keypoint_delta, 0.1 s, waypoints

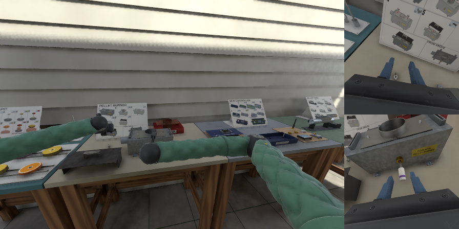R -122 420 576, -15 57 81, 98 0 18, 45. L -465 375 747, -27 62 74, 94 0 35, 40. Base. Camera 490, 0 31 95, 100 0 0

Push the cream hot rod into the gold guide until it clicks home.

R499501501 L501499501499502499499501499 B500500500
